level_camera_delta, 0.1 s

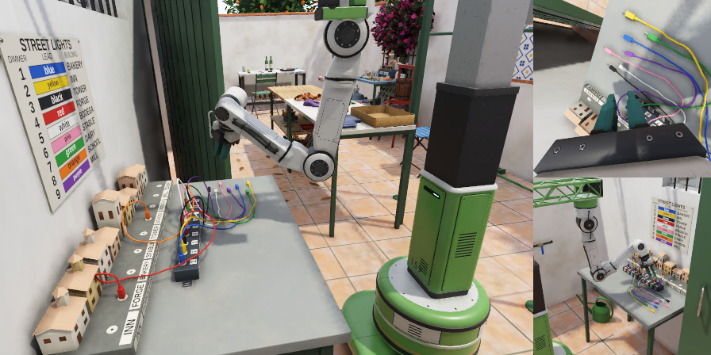R -179 374 1139, -30 90 31, 71 43 -56, 21. Base. Camera 562, -1 38 92, 100 3 0

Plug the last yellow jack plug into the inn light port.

R532513531521485487500 B500500500
